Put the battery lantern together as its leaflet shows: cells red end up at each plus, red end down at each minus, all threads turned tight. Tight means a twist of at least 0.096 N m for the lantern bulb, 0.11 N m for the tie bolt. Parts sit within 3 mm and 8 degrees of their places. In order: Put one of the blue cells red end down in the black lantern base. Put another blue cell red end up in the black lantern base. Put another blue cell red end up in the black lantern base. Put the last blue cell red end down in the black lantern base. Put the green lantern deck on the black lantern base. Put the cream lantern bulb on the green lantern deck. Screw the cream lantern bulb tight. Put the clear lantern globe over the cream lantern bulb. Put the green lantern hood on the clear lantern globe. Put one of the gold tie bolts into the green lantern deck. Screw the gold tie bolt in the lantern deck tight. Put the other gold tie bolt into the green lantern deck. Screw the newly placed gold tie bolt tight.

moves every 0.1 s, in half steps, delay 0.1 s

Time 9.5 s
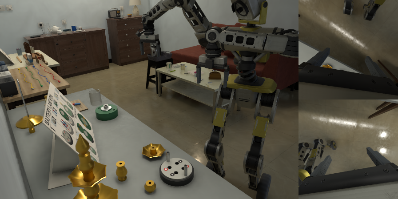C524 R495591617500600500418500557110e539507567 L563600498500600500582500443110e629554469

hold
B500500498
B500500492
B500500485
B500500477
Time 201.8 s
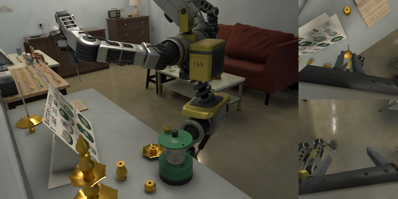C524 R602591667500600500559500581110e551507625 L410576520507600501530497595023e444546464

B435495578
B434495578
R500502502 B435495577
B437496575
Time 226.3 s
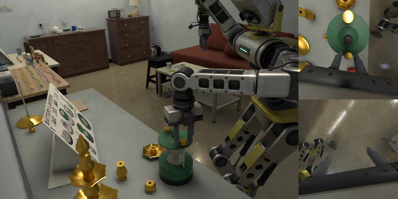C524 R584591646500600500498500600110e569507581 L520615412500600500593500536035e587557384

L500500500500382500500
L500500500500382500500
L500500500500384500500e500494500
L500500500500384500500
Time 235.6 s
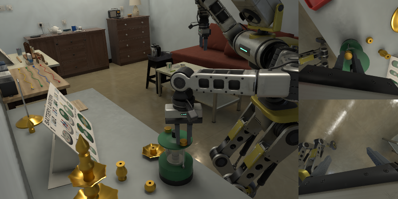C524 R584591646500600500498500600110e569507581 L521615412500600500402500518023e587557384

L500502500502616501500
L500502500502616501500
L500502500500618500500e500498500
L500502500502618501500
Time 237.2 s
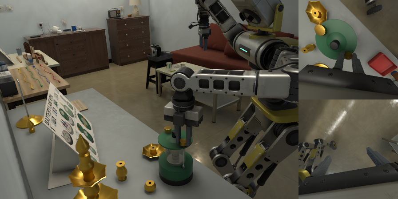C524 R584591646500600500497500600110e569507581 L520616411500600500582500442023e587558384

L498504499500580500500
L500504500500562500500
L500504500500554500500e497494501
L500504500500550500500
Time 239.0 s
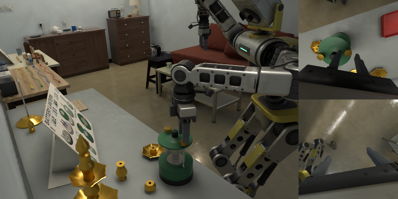C524 R584591646500600500498500600110e569507581 L521608412500600500511500401040e587557384

L564404511500474500500
L585426516501466498540
L601470519501460498540
L607514521501458498539
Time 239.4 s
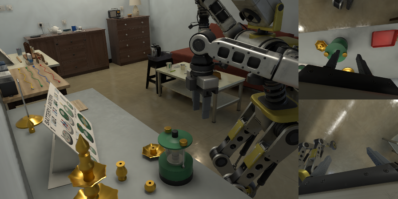C524 R584591646500600500498500600110e569507581 L537590415500600500532500405067e596555381

L591546518501466498500
L567562514501474498500
L543556510501482498500
L525538506501490498500
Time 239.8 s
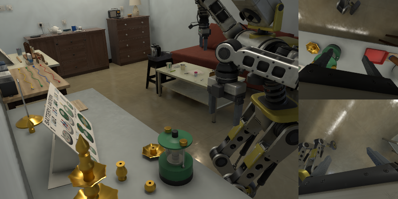C524 R584591646500600500498500600110e569507581 L555600418500600500553500415090e611562378

L513518504
L504506501
hold
hold
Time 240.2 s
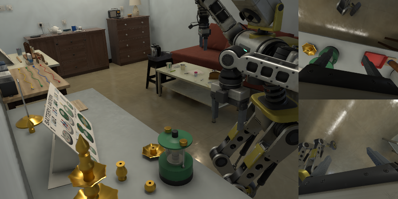C524 R584591646500600500498500600110e569507581 L557603419501600500556500417090e614563378

hold
hold
hold
hold
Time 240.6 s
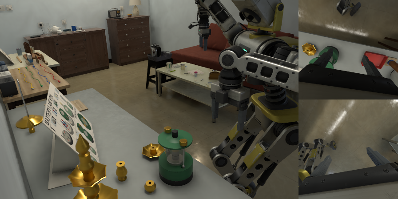C524 R584591646500600500498500600110e569507581 L557604419501600500556500417090e614563378

hold
hold
hold
hold
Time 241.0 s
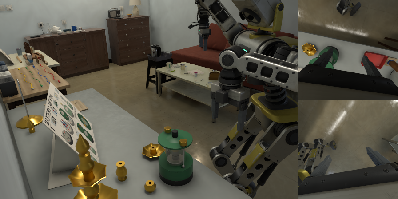C524 R584591646500600500498500600110e569507581 L557604419501600500556500417090e614563378

done
